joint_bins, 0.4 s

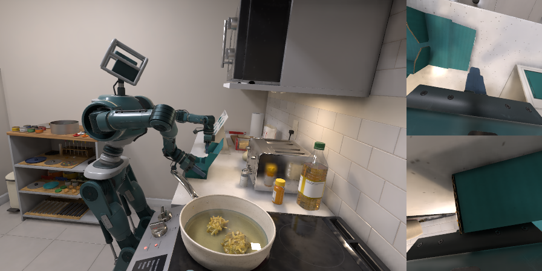R joints 103 21 -134 123 -159 77 -50, 489 -102 28, 83 -1 -55, 2 100 1, 6. L joints 74 44 -74 95 -101 95 -132, 491 218 41, 1 -1 -100, 2 100 -1, 0. Torso joints 426. Base. Camera 537 -1083 470, -6 97 -24, 100 7 6

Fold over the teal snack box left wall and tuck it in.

128 128 128 128 128 128 128 8 128 127 127 126 127 129 128 7 128 128 128 128
